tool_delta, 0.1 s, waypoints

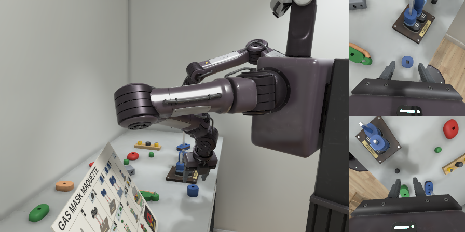R 72 370 1328, -6 100 4, -74 -7 67, 34. L 88 459 986, -13 88 46, 96 0 26, 63. Base. Camera 536, 1 22 97, 100 -3 0

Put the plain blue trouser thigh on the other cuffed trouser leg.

R478521481496501533500 L493499510500499500500 B500500500
